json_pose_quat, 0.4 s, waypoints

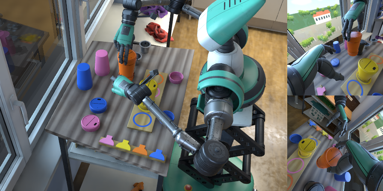R 479 34 260, -1 0 -100, 5 100 0, 75, tips 16 4 124, 24 94 126, 5 94 125, -10 43 56, -22 42 51. L 435 204 230, 1 -51 -86, -90 38 -23, 92, tips 15 6 124, 24 -101 125, 7 -100 125, -10 -41 66, -21 -39 59. Base. Camera 173 1259 1333, 12 -68 -72, -97 -23 5
{"right": {"position": [0.479, 0.034, 0.260], "rotation": [0.003, -0.026, -1.000, -0.001], "gripper": 0.075, "thumb": [0.016, 0.004, 0.124], "index": [0.024, 0.094, 0.126], "middle": [0.005, 0.094, 0.125], "ring": [-0.010, 0.043, 0.056], "little": [-0.022, 0.042, 0.051]}, "left": {"position": [0.435, 0.204, 0.230], "rotation": [0.137, 0.510, -0.819, 0.225], "gripper": 0.092, "thumb": [0.015, 0.006, 0.124], "index": [0.024, -0.101, 0.125], "middle": [0.007, -0.100, 0.125], "ring": [-0.010, -0.041, 0.066], "little": [-0.021, -0.039, 0.059]}, "base": [0.000, 0.000, 0.000]}

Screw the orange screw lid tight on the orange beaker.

{"right": {"position": [0.479, -0.054, 0.306], "rotation": [0.005, 0.255, -0.967, 0.000], "gripper": 0.060, "thumb": [0.019, 0.059, 0.109], "index": [0.021, 0.065, 0.125], "middle": [0.006, 0.065, 0.120]}, "left": {"position": [0.451, 0.107, 0.243], "rotation": [0.255, 0.544, -0.726, 0.335], "gripper": 0.094, "thumb": [0.015, 0.008, 0.125], "middle": [0.007, -0.102, 0.125], "ring": [-0.010, -0.040, 0.065], "little": [-0.022, -0.039, 0.059]}}
